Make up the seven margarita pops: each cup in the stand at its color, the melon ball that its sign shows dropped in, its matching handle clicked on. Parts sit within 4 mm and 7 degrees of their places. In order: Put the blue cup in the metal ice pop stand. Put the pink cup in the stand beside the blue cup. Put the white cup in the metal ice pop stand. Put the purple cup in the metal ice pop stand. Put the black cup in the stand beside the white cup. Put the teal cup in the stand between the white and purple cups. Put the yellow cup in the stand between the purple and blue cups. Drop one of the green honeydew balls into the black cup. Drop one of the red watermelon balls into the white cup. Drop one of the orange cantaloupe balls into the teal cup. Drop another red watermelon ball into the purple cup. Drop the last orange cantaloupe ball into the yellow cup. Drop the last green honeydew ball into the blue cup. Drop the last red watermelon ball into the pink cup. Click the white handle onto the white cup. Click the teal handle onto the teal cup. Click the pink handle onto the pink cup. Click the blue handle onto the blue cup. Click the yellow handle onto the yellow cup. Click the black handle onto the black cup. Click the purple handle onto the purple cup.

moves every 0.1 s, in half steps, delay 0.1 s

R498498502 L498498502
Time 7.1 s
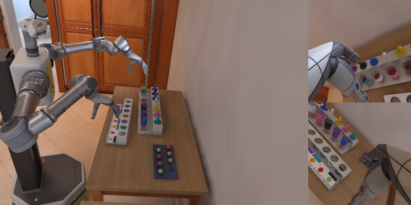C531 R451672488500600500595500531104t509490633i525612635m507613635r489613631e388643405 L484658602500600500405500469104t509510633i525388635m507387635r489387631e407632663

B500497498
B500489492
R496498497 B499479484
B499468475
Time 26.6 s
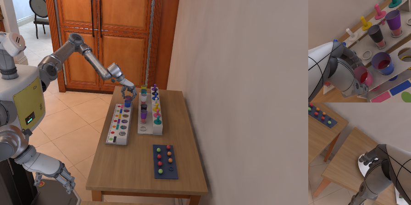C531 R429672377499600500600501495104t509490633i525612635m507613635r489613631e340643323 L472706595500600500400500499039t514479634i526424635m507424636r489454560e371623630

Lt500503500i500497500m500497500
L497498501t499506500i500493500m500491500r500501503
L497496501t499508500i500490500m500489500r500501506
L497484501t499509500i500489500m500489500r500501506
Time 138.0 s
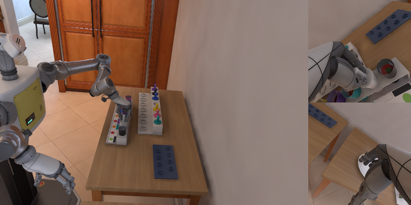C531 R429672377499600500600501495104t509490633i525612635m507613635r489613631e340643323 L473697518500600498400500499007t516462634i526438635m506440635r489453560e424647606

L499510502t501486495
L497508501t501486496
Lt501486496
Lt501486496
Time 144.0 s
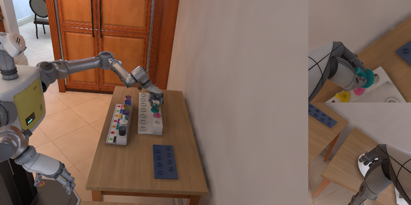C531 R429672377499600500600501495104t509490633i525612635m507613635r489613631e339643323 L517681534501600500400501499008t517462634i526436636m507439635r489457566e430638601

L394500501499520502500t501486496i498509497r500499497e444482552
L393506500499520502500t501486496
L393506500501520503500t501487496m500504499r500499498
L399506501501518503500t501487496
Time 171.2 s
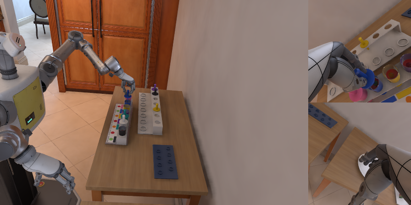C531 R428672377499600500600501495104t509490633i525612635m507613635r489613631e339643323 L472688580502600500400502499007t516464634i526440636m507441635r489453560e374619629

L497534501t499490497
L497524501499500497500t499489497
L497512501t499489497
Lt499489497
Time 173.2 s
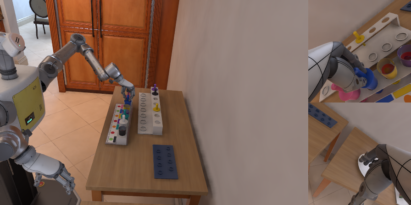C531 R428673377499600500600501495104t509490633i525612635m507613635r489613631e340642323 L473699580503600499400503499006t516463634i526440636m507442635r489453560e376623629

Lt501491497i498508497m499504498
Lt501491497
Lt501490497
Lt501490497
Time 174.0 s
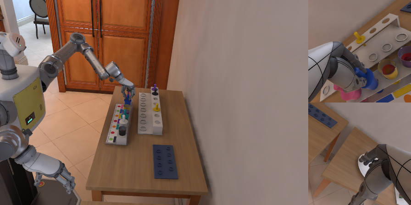C531 R429672377499600500600501495104t509490633i525612635m507613635r489613631e339643323 L473697580501600498400501499007t516464634i526440636m506442635r489453560e375622629

L497502501
L498508499500500500500
L498512499
L497508501t501490497
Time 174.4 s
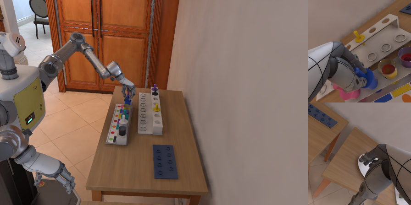C531 R429672377499600500600501495104t509490633i525612635m507613635r489613631e339643323 L473698581499600494400499499007t516464634i526440636m506442635r489453560e375622629

Lt501489497
Lt501487496i498508497
Lt501486496i498509497m500504498
L498504499t501489497i498507498
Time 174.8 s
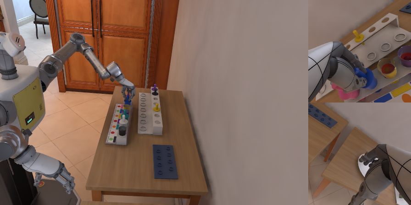C531 R428672377499600500600501495104t509490633i525612635m507613635r489613631e339643323 L473699581499600494400499499006t516464634i526440636m506442634r489453560e375622629

L498506499t500496499i499502499m500501499
Lt500501500i500499500m500499500
hold
L499506502t500501500i500499500m500499501
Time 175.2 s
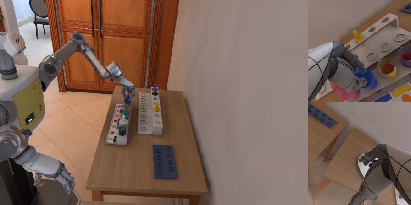C531 R428672377500600500600501495104t509490633i525612635m507613635r489613631e340642323 L473699581499600494400499499008t516465634i526440636m506442634r489453560e375623629

Lt500501500i500498500m500498500
Lt500503500i500495500m500496500
Lt499507500i500489500m500489500r500501503
L497502503t498511500i500482500m500487501r500503506
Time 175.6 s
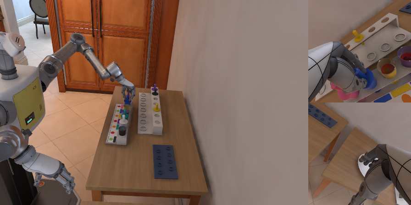C531 R428672377499600500600501495104t509490633i525612635m507613635r489613631e340642323 L473699581499600494400499499011t516466634i526439635m506440634r489453560e375623629

L497488503t497516500i500479499m501485501r500503507
L497466501t497516499i499481499m501485501r500502507
L500436500t499505500i499495500m501492500
L505416498t500497500i500503501m500498500r500500503
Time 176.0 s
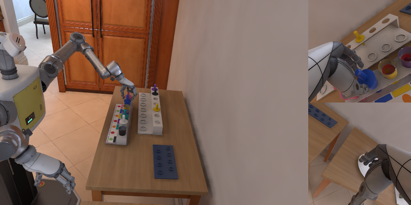C531 R429672377499600500600501495104t509490633i525612635m507613635r489613631e340643323 L473698581499600494400498499041t514480634i526420634m506425635r489456567e374621629

L523420493t501494501i500506501m500502500
L544438489t501495500e540506494
L571472488503498499500i500502500e570524490
L590500485504498500500e592540484
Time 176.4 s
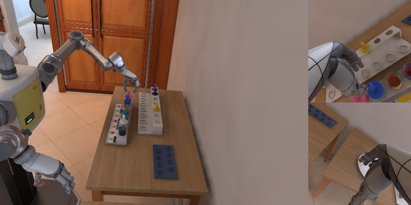C531 R428672377500600500600500495104t509490633i525612635m507613635r489613631e339642323 L476682580499600494400499499043t514479634i525420635m507421635r489457571e377619628

L598522482504498500500e600548477
L596530482505498498500
L596532482
L593532483503496497500
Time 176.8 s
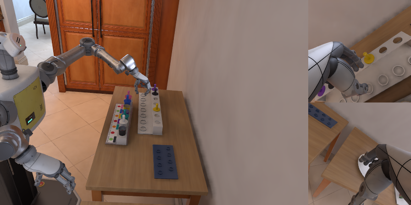C531 R429672377499600500600501495104t509490633i525612635m507613635r489613631e340643323 L499683576498600497400498497040t514477634i525421635m507421635r489457571e397628624

L591532484504496495500
L584530485504498495500
L565524487
L543516493503498497500
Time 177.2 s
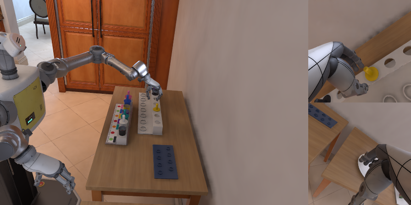C531 R429672377499600500600501495104t509490633i525612635m507613635r489613631e339643323 L518690572499600499400499496040t514477634i525421635m507421635r489457571e414637615

L518508499
hold
hold
hold
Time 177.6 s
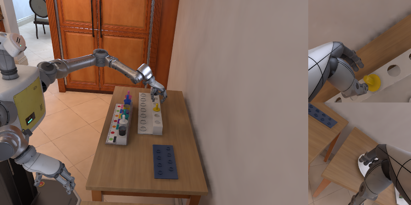C531 R429672377499600500600501495104t509490633i525612635m507613635r489613631e339643323 L524692571500600500400500495040t514477634i525421635m507421635r489457571e419640611

L500500500
hold
L497506501t500498500i500503500m500503500
L497520501t500497500i500504500m500504500
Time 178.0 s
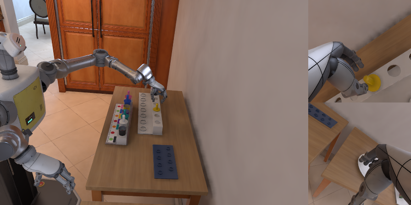C531 R429672377499600500600501495104t509490633i525612635m507613635r489613631e339643323 L524693571500600500400500495040t514477634i525421635m507421635r489457571e419640611

L497534501t501497500i500504500m500504500e505512498
L500540500t501497500i500504500m500505500
L499538502t500497500i500504500m500504500
L497534501t500497500i500504500m500505500
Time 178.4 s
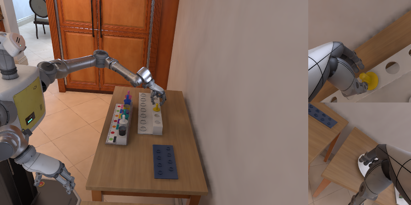C531 R429672377499600500600501495104t509490633i525612635m507613635r489613631e339643323 L524698572500600500400500495033t514474634i525425635m507425635r489457571e419642611

L497524501t500497500i500504500m500505500
L497510501t500497500i500504500m500505500
Lt500497500i500504500m500505500
Lt501497500i500504500m500505500
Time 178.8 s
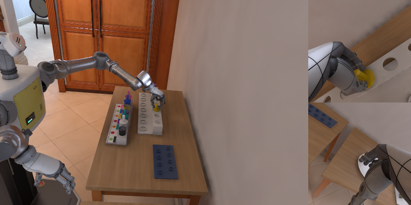C531 R429672377499600500600501495104t509490633i525612635m507613635r489613631e339643323 L525705572500600500400500495022t515471634i525431635m507433635r489457571e419645611

Lt501496500i500504500m500505500
Li500505500m500505500
Lt501496500i500505500m500505500
Lt501496500i500505500m500505500
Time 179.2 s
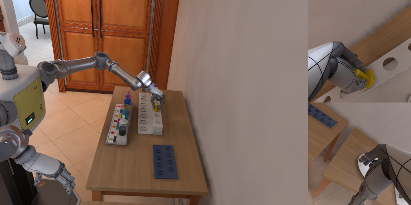C531 R429672377499600500600501495104t509490633i525612635m507613635r489613631e339643323 L525705572500600500400500495013t516466634i525437635m507439635r489457571e419645611

L498488499t500501500i500505500m500501500
L498472499t500496499i500502499m500502499
L497450501t501489497i499503498m499504497r500500497
L495424502t501488497
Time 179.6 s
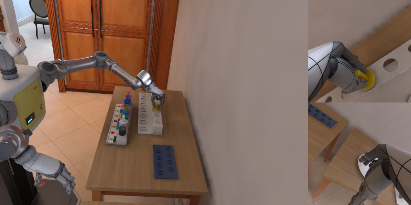C531 R429672377499600500600501495104t509490633i525612635m507613635r489613631e339643323 L525703571500600500400500495010t516467634i526440636m507441636r489457571e419644611

L486408498t501490497r500500497
L469406495t501491497i499506498m500505498r500500497e485448509
L445420495t500491498r500500497
L421444491499502502500t501489497i498507498m500506498r500500497
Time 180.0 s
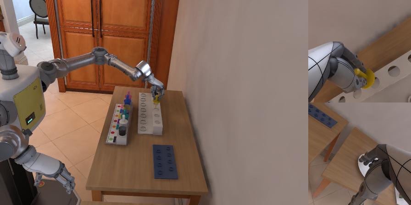C531 R429672377499600500600501495104t509490633i525612635m507613635r489613631e339643323 L523687571500600500400500495008t516464634i526439635m506441635r489457568e417635613

L402472489499504502500t501487496i498507497r500499497
L396496488t501487496m500506497r500499497
L394508487499502502500t501487496i499508497r500499497
L396512488t501487496r500499498
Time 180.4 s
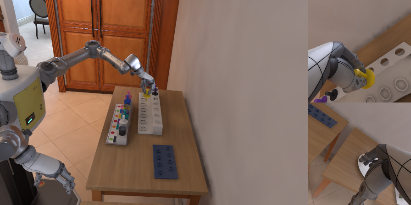C531 R428672377499600500600501495104t509490633i525612635m507613635r489613631e339643323 L505677569501600501400501496007t516464634i525439635m507442635r489456563e403628620

L398514487499502502500t501487496
L403514487499504502500t501487496i498507498r500498499
L417512489t501487496
L440508493t501487496
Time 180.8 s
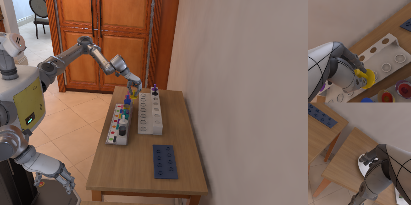C531 R429672377499600500600501495104t509490633i525612635m507613635r489613631e339643323 L481680566501600501400501498007t516464634i526440635m507442635r489454561e389624626

L465504495t501487496
L486502498t500489497m499505498
L496500500t500491498i499505498m499504498
Lt500491498
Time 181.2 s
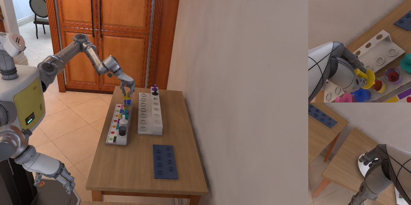C531 R429672377499600500600501495104t509490633i525612635m507613635r489613631e340643323 L473681565500600500400500499007t516464634i526440636m507442635r489453560e383622627

Lt500491497m500504498
Lt500491497
L497500501t500491497
L497510501t500491497
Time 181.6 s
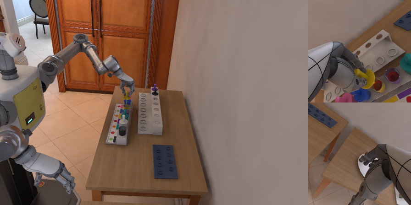C531 R429672377499600500600501495104t509490633i525612635m507613635r489613631e340643323 L473681565500600500400500499007t516464634i526440635m506442635r489453560e383622627

L497524501498500499500t500491497
L498538499t500491497
L496548500t500491497
L497546501501500498500t500491498e511518500
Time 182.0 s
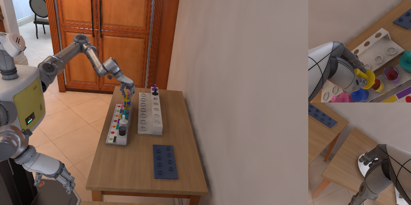C531 R429672377499600500600501495104t509490633i525612635m507613635r489613631e340643323 L473686565500600500400500499007t516464634i526440635m507442635r489453560e383624628

L498540499t500491498e511514500
L498534499t500491498
L497526501t500490497
L497514501t500490497
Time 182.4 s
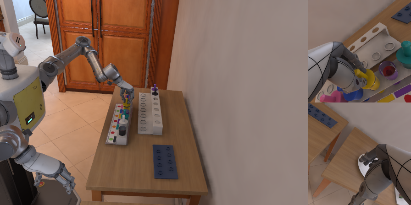C531 R429672377499600500600501495104t509490633i525612635m507613635r489613631e339643323 L473695565501600500400501499008t516465634i526440635m507442635r489453560e385627628

Lt500491497
Lt500491498i498506498
Lt500491498
Lt500490498
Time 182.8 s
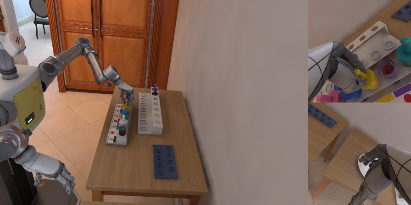C531 R428672377499600500600501495104t509490633i525612635m507613635r489613631e339643323 L473697565501600500400501499007t516465634i526440635m507442635r489453560e385628628

L497508501t500490497m500503499
L497516501t500490497
L497524501t500489497m500504499
L497532501t500488496i499507497m500505498
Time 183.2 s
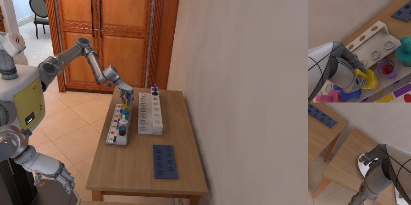C531 R428672377500600500600500495104t509490633i525612635m507613635r489613631e339642323 L473698565501600500400501499007t516464634i525440635m507442635r489453560e386628628

L499532502t500486496i499508497
L499538502t501486496i499506498m500506497
Lt501486496
L498534504t501486496
